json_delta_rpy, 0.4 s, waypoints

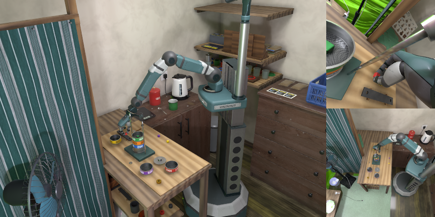R 698 73 110, -3 -14 -99, 96 27 -7, 3, tips 15 33 124, 17 58 125, 6 45 63. Base. Camera 659 1692 1116, -13 -88 -46, -98 17 -5

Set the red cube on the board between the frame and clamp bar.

{"arm": {"position": {"x": -13.1, "y": 4.5, "z": -65.9}, "rotation": {"roll": 0.1, "pitch": 0.1, "yaw": 0.5}, "grip": 0.00, "thumb": {"thumb_x": 1.7, "thumb_y": 15.5, "thumb_z": -4.9}, "index": {"index_x": 1.9, "index_y": -14.4, "index_z": -5.7}, "middle": {"middle_x": 0.0, "middle_y": 0.1, "middle_z": 0.0}}, "base": {"forward": -0.1, "left": 0.0, "turn_left": 0.0}}
